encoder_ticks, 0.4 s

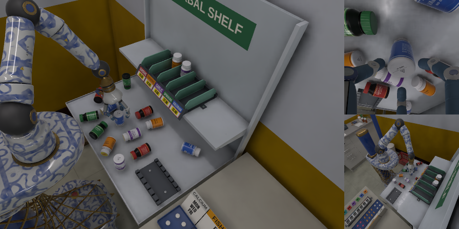R joints -60 49 -43 124 42 23 -7, 429 84 830, 11 -25 -96, 99 -6 13, 65, tips 0 -40 147, 35 20 147, -35 20 146. Torso joints 569. Base. Camera 142 -658 1728, 42 50 -76, 81 -59 5
1367,2604,1563,3458,2526,2305,1965,65,0,-40,147,35,20,147,-35,20,146,569,0,0,2048

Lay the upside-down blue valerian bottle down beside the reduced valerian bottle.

1381,2607,1575,3458,2531,2293,1957,65,0,-41,147,35,20,147,-35,20,146,569,0,0,2048
